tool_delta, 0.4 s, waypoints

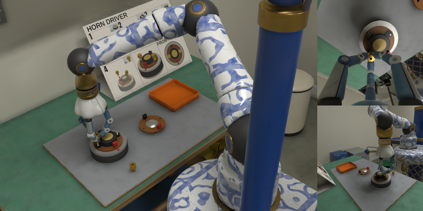R -227 733 874, 0 100 1, 83 0 -56, 13, tips 0 -14 146, 15 8 147, -10 8 145. Base. Camera 834, -3 59 81, 100 5 0

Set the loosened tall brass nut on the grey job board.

R457519497500500513487t500502500i495498498m503498499 B500500500
